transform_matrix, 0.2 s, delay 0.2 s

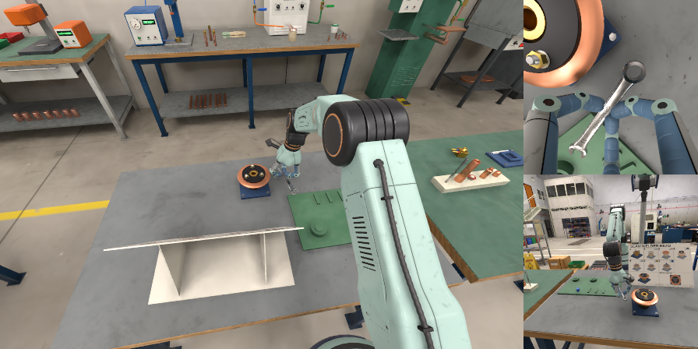R 615 3 923, 5 14 -99, 29 -95 -12, 7, tips 0 -17 132, 5 6 130, -7 6 129. Base. Camera 49 195 1551, 67 -13 -73, -18 -98 0
matrix: 0.956 0.290 0.046 0.615 0.281 -0.950 0.137 0.003 0.083 -0.118 -0.989 0.923; gripper: 0.007; thumb: 0.000 -0.017 0.132; index: 0.005 0.006 0.130; middle: -0.007 0.006 0.129
base: 0.000 0.000 0.000

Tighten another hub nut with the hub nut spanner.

matrix: 0.684 0.729 -0.001 0.613 0.705 -0.661 0.259 0.085 0.189 -0.178 -0.966 0.983; gripper: 0.000; thumb: 0.000 -0.003 0.123; index: -0.008 -0.005 0.117; middle: 0.005 -0.003 0.118
